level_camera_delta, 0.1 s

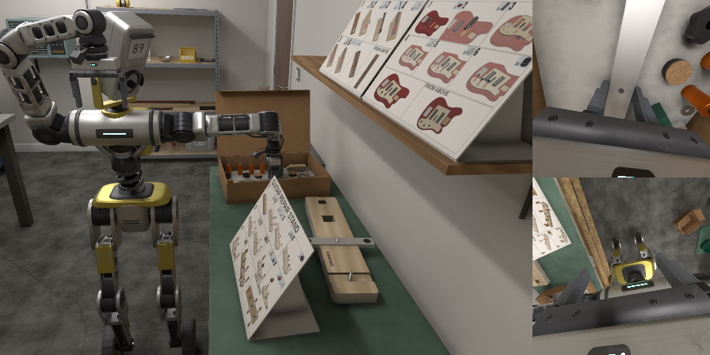R -447 271 1037, 0 100 0, -99 0 -13, 110. L 52 744 1579, 0 100 0, -23 0 97, 40. Base. Camera 783, 2 42 91, 100 -4 0

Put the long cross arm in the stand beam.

L500472500500500500461 B500500500
